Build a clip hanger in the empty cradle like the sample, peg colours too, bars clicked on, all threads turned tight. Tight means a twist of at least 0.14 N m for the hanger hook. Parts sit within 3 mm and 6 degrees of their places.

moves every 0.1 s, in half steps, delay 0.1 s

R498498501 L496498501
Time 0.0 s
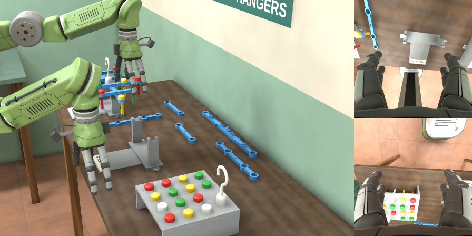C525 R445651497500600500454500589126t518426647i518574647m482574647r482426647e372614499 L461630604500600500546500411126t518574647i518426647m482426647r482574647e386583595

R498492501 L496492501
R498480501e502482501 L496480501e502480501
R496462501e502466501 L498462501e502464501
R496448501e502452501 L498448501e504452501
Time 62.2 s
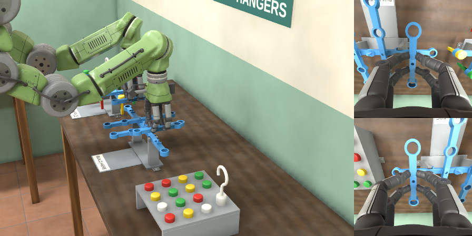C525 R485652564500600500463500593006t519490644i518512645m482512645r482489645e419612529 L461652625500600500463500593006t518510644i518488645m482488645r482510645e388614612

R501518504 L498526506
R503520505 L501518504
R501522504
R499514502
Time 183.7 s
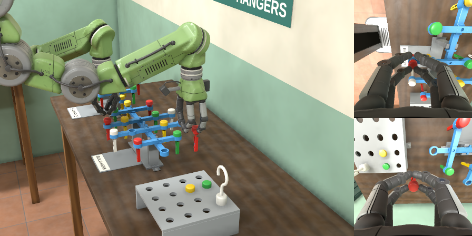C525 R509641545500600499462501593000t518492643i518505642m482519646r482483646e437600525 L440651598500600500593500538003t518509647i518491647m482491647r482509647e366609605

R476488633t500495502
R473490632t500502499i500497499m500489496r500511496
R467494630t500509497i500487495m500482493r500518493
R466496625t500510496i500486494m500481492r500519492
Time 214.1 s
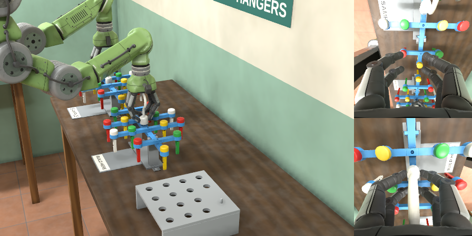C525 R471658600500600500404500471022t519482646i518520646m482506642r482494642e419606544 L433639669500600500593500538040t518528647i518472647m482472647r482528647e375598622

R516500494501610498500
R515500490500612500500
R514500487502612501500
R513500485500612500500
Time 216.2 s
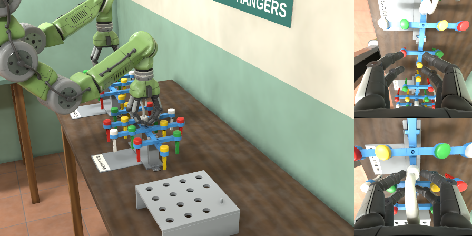C525 R474658591500600500592500538029t518478646i518523646m482509642r482491642e419614539 L433639669500600500593500538040t518528647i518472647m482472647r482528647e375598622

Ri500499500m500510503r500490503
R499498498m500510503r500490503
Rm500507503r500493503
R499496498m500504502r500496502
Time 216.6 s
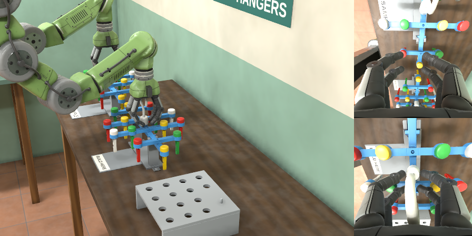C525 R474658591500600500592500538030t518477646i518523646m482518645r482482645e419614539 L433639669500600500593500538040t518528647i518472647m482472647r482528647e375598622

R499490498m500503501r500497501
R498476499
R496440507500492500500
R493404517500484500500t500502500i500498500m500498500r500502500
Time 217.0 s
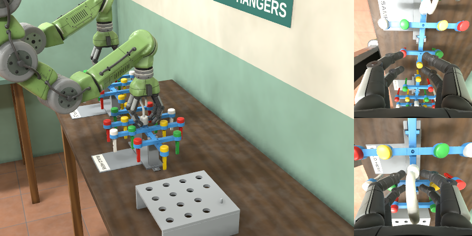C525 R474656591500600500592500538030t518477646i518523646m482522646r482478646e419614539 L433639669500600500593500538040t518528647i518472647m482472647r482528647e375598622

R491388523500486500500t500504500i500496500m500496500r500504500
R490398520500486500500i500496500m500496500r500504500
R493434510498452501500t500504500i500496500m500496500r500504500
R496472501498412501500t500504500i500496500m500496500r500504500
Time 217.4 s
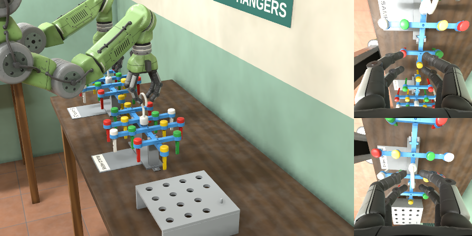C525 R472636595501600501588499547024t518481646i518520646m482520646r482480646e421602543 L433639669500600500593500538040t518528647i518472647m482472647r482528647e375598622

R501492498500386500500t500504500i500496500m500496500r500504500
R501498498502380501500t500501500i500497499m500497499r500503499
R501498498502380501500t500506497i500489496m500489496r500511496
R499500498500382500500t500501500i500498500m500498500r500502500
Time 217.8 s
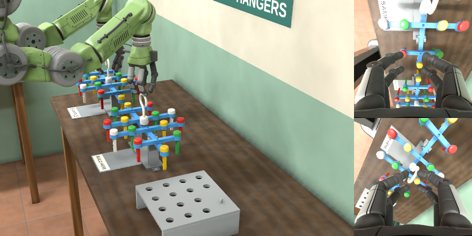C525 R472633595500600500536500593015t518485646i518516646m482516646r482484646e421596543 L433639669500600500593500538040t518528647i518472647m482472647r482528647e375598622

R497500497500382500500t500506498i500492497m500492497r500508497
R496498499500382500500t500506498i500491497m500491497r500509497
R499498498500382500500t500504499i500494498m500494498r500506498
R499498498500380500500t500497502i500504502m500504502r500496502
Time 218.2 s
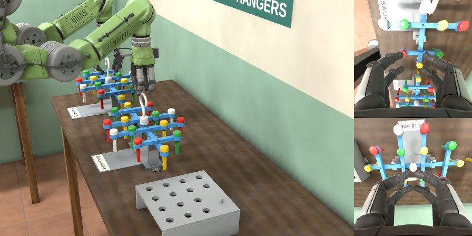C525 R472633595500600500455500589001t518490644i518507643m482507643r482493643e420592542 L433639669500600500593500538040t518528647i518472647m482472647r482528647e375598622

R499500498500380500500t500492503i500511504m500509503r500491503
R499500498502380501500m500509503r500491503
R499498498502380501500
R499500498501386498500
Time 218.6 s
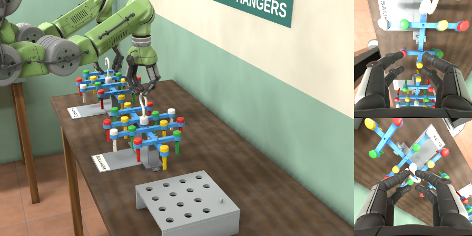C525 R472633595499600500403500526013t518485646i518514646m482513646r482487646e419588542 L433639669500600500593500538040t518528647i518472647m482472647r482528647e375598622

R499516498501410498500
R499530498500450500500
R499528498500520500500
R499512498501582498500
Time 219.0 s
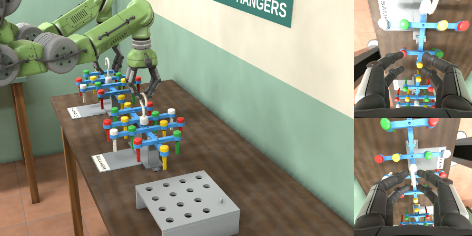C525 R472636595500600500406500465017t518484647i518516647m482516647r482484647e418587541 L433639669500600500593500538040t518528647i518472647m482472647r482528647e375598622

R499502498501616498500
R499500498500624500500
R499500498500624500500
R499500498500624500500
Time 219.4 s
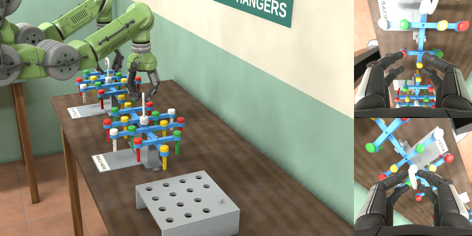C525 R472638595500600500405500532017t518483647i518516647m482517647r482484647e419592541 L433639669500600500593500538040t518528647i518472647m482472647r482528647e375598622

R498500499500622500500
R499500498500622500500m500499499
R499500498500622500500
R499500498502624501500m500498499
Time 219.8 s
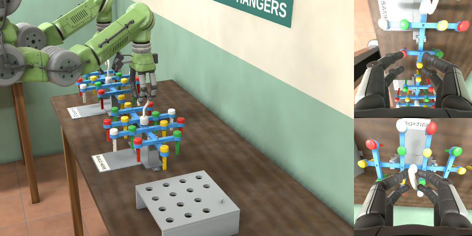C525 R472638595500600500463500593017t518483647i518516647m482517647r482484647e420596542 L433639669500600500593500538040t518528647i518472647m482472647r482528647e375598622

R499498498500624500500t500501500
R499498498500624500500
R499500498500622500500
R499500498500622500500
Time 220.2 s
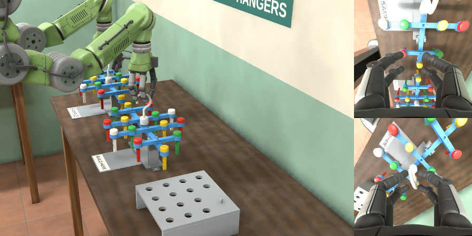C525 R472638595500600500547500588017t518483647i518516647m482518647r482484647e421601543 L433639669500600500593500538040t518528647i518472647m482472647r482528647e375598622

R499500496500622500500t500501499m500497499
R499498498500616500500m500497500
R499498496500576500500
R499498498500530500500
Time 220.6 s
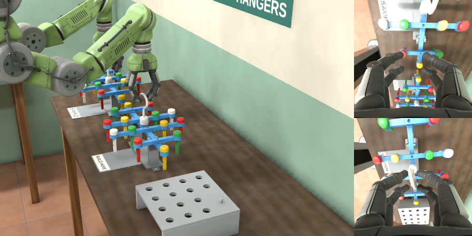C525 R472638595500600500597500523017t518483647i518516647m482517646r482484647e421604544 L433639669500600500593500538040t518528647i518472647m482472647r482528647e375598622

Rt500502500
Re490466491
hold
hold
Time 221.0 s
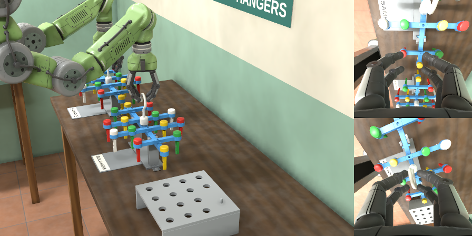C525 R472638595500600500599500510017t518483647i518516647m482516647r482484647e421603544 L433639669500600500593500538040t518528647i518472647m482472647r482528647e375598622

R499498498501468498500
R499494498501440498500m500499499
R499480498500442500500m500500499
R499466498500456500500t500499500m500501500
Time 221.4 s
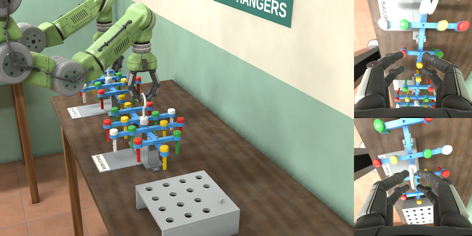C525 R472638595500600500595500530016t518485647i518516647m482515646r482484647e421603544 L433639669500600500593500538040t518528647i518472647m482472647r482528647e375598622

R499470498500438500500m500502501
R497486497500406500500
R499494498500384500500
R499498498500380500500
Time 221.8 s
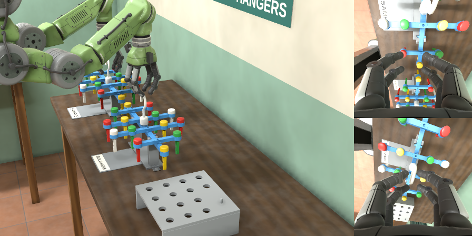C525 R472633595500600500571500570017t518484647i518516647m482516647r482484647e421597544 L433639669500600500593500538040t518528647i518472647m482472647r482528647e375598622

R499498498500382500500
R499500498500382500500
R499498498500380500500
R499500498500380500500
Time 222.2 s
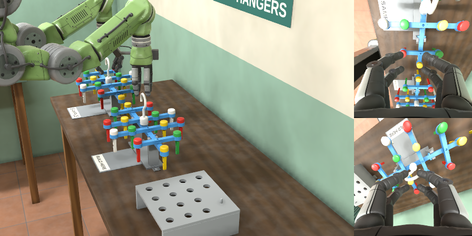C525 R472633595500600500496500600017t518484647i518516647m482516647r482484647e420593543 L433639669500600500593500538040t518528647i518472647m482472647r482528647e375598622

R499498498500380500500
R499500498500382500500
R499500498500382500500
R499500498500380500500
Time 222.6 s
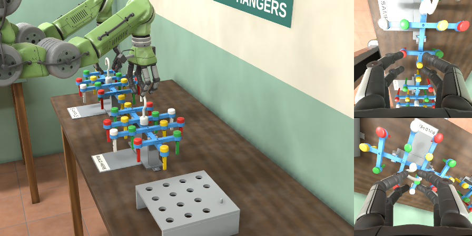C525 R472633595500600500422500563017t518484647i518516647m482516647r482484647e419589542 L433639669500600500593500538040t518528647i518472647m482472647r482528647e375598622

R499498498500380500500
R497502497500386500500
R497516497500410500500
R499530498500450500500
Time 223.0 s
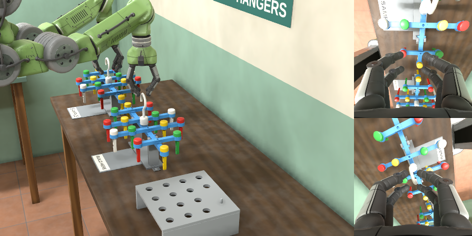C525 R472633595500600500401500485017t518484647i518516647m482516647r482484647e419586541 L433639669500600500593500538040t518528647i518472647m482472647r482528647e375598622

R499526498502520501500
R501512498502586499500
R499502498501620498500
R498500499500626500500
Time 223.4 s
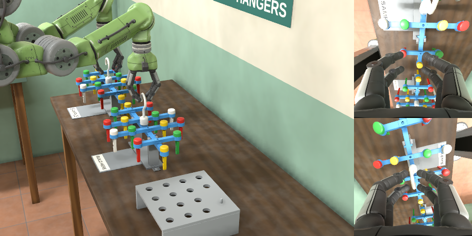C525 R472638595500600500400500490017t518483647i518516647m482517647r482484647e418589541 L433639669500600500593500538040t518528647i518472647m482472647r482528647e375598622

R498500499500628500500
R499500498500628500500m500499499
R499498498500628500500
R499500498500626500500m500498499
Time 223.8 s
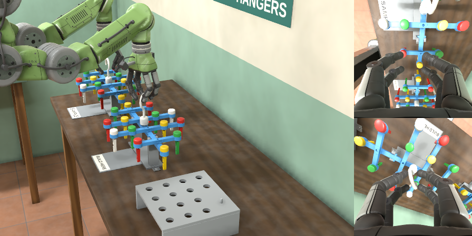C525 R472638595500600500430500571017t518483647i518516647m482518647r482484647e419594542 L433639669500600500593500538040t518528647i518472647m482472647r482528647e375598622

R499500498500626500500t500501500
R499498498500626500500
R499498498500628500500
R499498498500628500500m500497499
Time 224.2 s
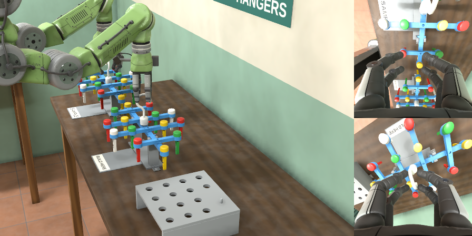C525 R472638595500600500512500599017t518483647i518516647m482518647r482484647e420599543 L433639669500600500593500538040t518528647i518472647m482472647r482528647e375598622

R499500498500626500500
R499500498500626500500
R499498496500626500500t500502499
R499498498501612498500m500497500
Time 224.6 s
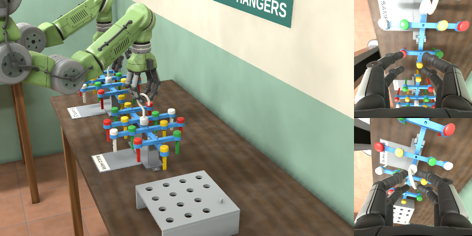C525 R472638595500600500585500553017t518483647i518516647m482517646r482484647e421603544 L433639669500600500593500538040t518528647i518472647m482472647r482528647e375598622

R499498496501534498500
R499494498500452500500
R499480498502432501500
R499468498502448501500t500499500m500501500
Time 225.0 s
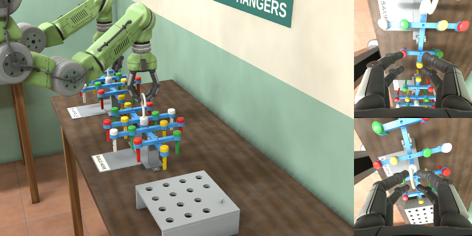C525 R472638595500600500596500527016t518485646i518516647m482515646r482484647e421603544 L433639669500600500593500538040t518528647i518472647m482472647r482528647e375598622

R499472498500436500500m500502500
R499484498498404499500
R499494498500386500500
R499498498500382500500
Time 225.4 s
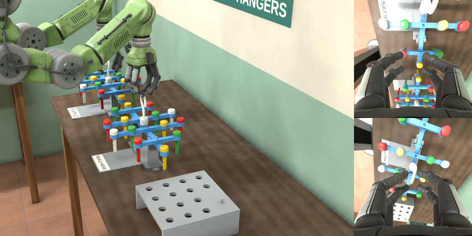C525 R472633595500600500571500570017t518484646i518516647m482516646r482484647e421597544 L433639669500600500593500538040t518528647i518472647m482472647r482528647e375598622

R499498498500380500500
R499500498500380500500
R499498498500380500500
R499500498500382500500
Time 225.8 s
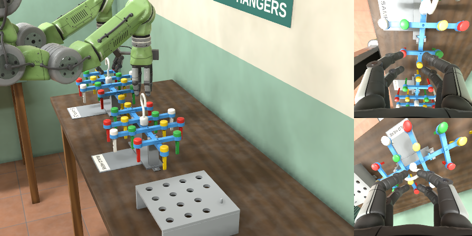C525 R472633595500600500495500600017t518484646i518516647m482516646r482484647e420593543 L433639669500600500593500538040t518528647i518472647m482472647r482528647e375598622

R498498499500382500500
R499500498500380500500
R497500497500380500500
R497500497500380500500
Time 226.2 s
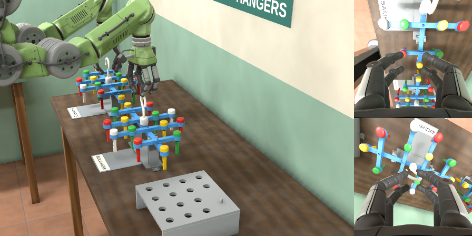C525 R472633595500600500423500563017t518484646i518516647m482516646r482484647e419590542 L433639669500600500593500538040t518528647i518472647m482472647r482528647e375598622

R499498498500382500500
R499500498500386500500
R499516498502412501500
R499530498502442501500
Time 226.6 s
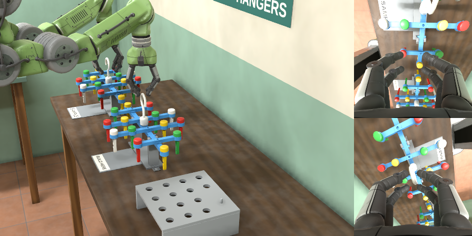C525 R472633595500600500401500485017t518484646i518516647m482516646r482484647e419586541 L433639669500600500593500538040t518528647i518472647m482472647r482528647e375598622

R499524498500470500500
hold
hold
hold
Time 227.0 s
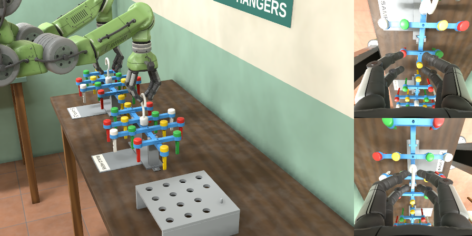C525 R472638595500600500409499458017t518484646i518516647m482516646r482484647e418587541 L433639669500600500593500538040t518528647i518472647m482472647r482528647e375598622

R499502498501550498500e500500500
R499504498501600498500
R499502498500626500500
R499500498502628501500
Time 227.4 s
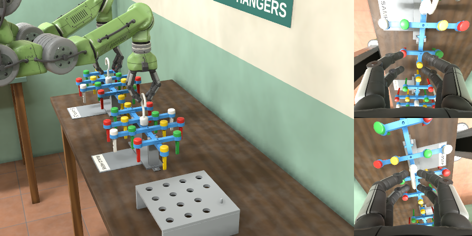C525 R472638595500600500400500490017t518484646i518516647m482516646r482484647e418587541 L433639669500600500593500538040t518528647i518472647m482472647r482528647e375598622

R499500498500628500500
R499500498500626500500
R499500498500628500500t500501501
R499498498500626500500
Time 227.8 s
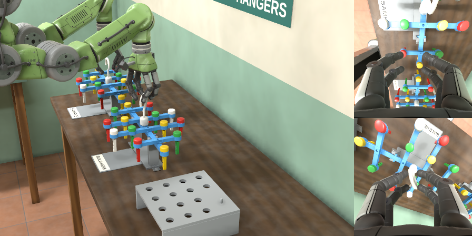C525 R472638595500600500430500572017t518483646i518516647m482517647r482484647e419592541 L433639669500600500593500538040t518528647i518472647m482472647r482528647e375598622

R499498498500626500500
R499500498500626500500m500498500e505516504
R499500498500628500500
R499500498500628500500t500500499m500497500
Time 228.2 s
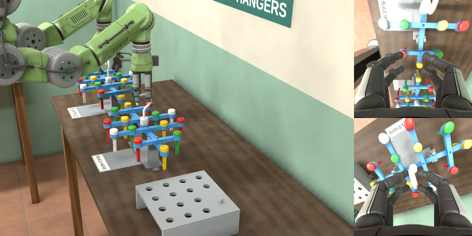C525 R472638595500600500511500599017t518483647i518516647m482518647r482484647e420597542 L433639669500600500593500538040t518528647i518472647m482472647r482528647e375598622

R499500498500628500500
R499500498500628500500m500497499
R499498498500626500500
R499498498501610498500
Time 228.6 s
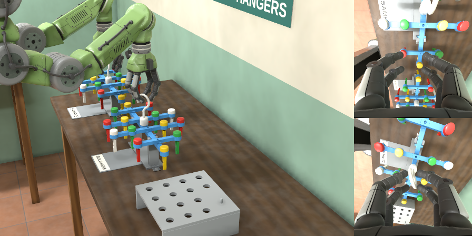C525 R472639595500600500585500553018t518483647i518516647m482517647r482484647e421601543 L433639669500600500593500538040t518528647i518472647m482472647r482528647e375598622

R499498498501532498500
R499494498502452501500t500502500
R499480496500432500500
R499466498500448500500t500501500m500501500
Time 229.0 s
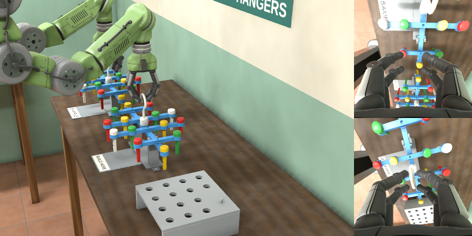C525 R472638595500600500596500527017t518483646i518516647m482515646r482484647e421602544 L433639669500600500593500538040t518528647i518472647m482472647r482528647e375598622

R499470498500434500500t500499500
R499484498500406500500t500499500
R499496498500386500500
R498498499500382500500
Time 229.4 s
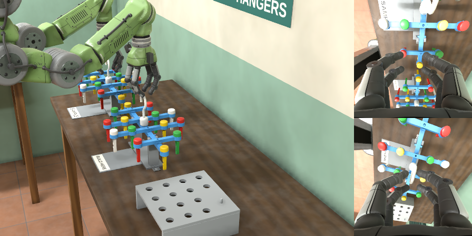C525 R472633595500600500571500570017t518484647i518516647m482516646r482484647e421597543 L433639669500600500593500538040t518528647i518472647m482472647r482528647e375598622

R499500498500380500500
R499500498500380500500
R497500497500380500500
R497498497500382500500
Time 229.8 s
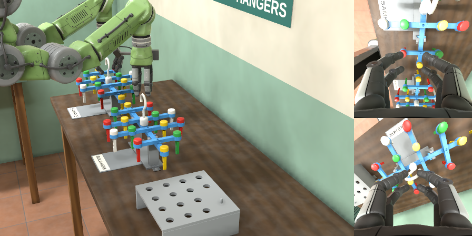C525 R472633595500600500495500600017t518483647i518516647m482516646r482484647e420593542 L433639669500600500593500538040t518528647i518472647m482472647r482528647e375598622

R499498498500382500500
R499498498500382500500
R499498498500380500500
R499498498500380500500
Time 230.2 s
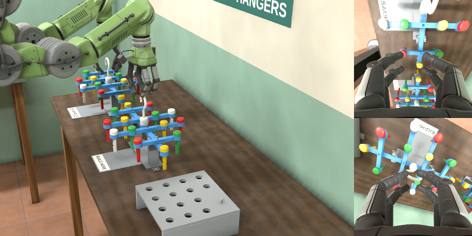C525 R472633595500600500423500564017t518483647i518516647m482516646r482484647e419589542 L433639669500600500593500538040t518528647i518472647m482472647r482528647e375598622

R499500498500380500500
R499502498500386500500
R498516499500412500500
R498530499502450499500
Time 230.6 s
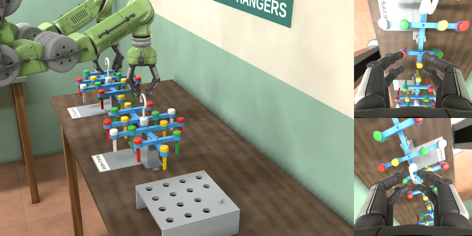C525 R472634595500600500401500485017t518483647i518516647m482516646r482484647e419585541 L433639669500600500593500538040t518528647i518472647m482472647r482528647e375598622

R499528498502518499500
R499512498500582500500
R499502498500616500500
R499500498500624500500
